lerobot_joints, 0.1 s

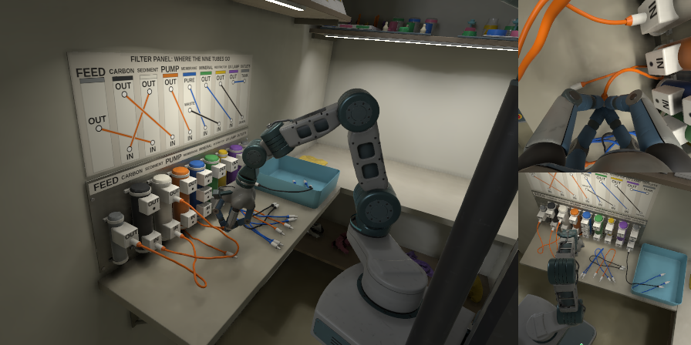R joints 38 -74 15 114 -1 35 81, 526 143 929, 21 16 -96, 70 -71 3, 4, tips 0 -15 155, 13 0 155, 0 8 152, -8 0 152. Torso joints 578. Base. Camera -102 664 1472, 64 -65 -40, -68 -72 8
{"j1.pos": 38.2, "j2.pos": -74.0, "j3.pos": 14.8, "j4.pos": 114.4, "j5.pos": -0.6, "j6.pos": 35.3, "j7.pos": 81.3, "grip.pos": 3, "thumb_x.pos": 0.0, "thumb_y.pos": -15.4, "thumb_z.pos": 154.6, "index_x.pos": 13.4, "index_y.pos": 0.0, "index_z.pos": 154.7, "middle_x.pos": 0.0, "middle_y.pos": 7.8, "middle_z.pos": 152.3, "ring_x.pos": -8.2, "ring_y.pos": 0.0, "ring_z.pos": 152.1, "t1.pos": 578.3, "forward.pos": 0.0, "left.pos": 0.0, "turn_left.pos": 0.0}

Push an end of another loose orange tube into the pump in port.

{"j1.pos": 37.0, "j2.pos": -75.7, "j3.pos": 14.5, "j4.pos": 114.0, "j5.pos": 1.6, "j6.pos": 34.9, "j7.pos": 60.7, "grip.pos": 0, "thumb_x.pos": 0.0, "thumb_y.pos": 15.4, "thumb_z.pos": 131.6, "index_x.pos": -30.3, "index_y.pos": 0.0, "index_z.pos": 113.8, "middle_x.pos": 0.0, "middle_y.pos": -29.9, "middle_z.pos": 115.4, "ring_x.pos": 29.5, "ring_y.pos": 0.0, "ring_z.pos": 115.3, "t1.pos": 578.3, "forward.pos": 0.0, "left.pos": 0.0, "turn_left.pos": 0.0}
